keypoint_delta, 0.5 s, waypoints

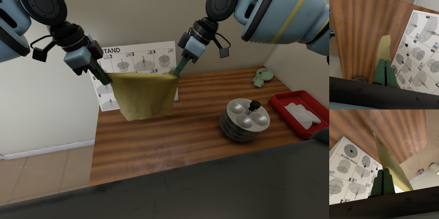R 42 282 375, -47 88 -9, -20 -20 -96, 2. L -195 280 328, 21 98 5, -20 -1 98, 2. Base. Camera 562, 0 80 60, 100 0 0

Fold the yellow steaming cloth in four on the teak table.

R500500500499499496501501504 L500500500501500496499500505 B500500500
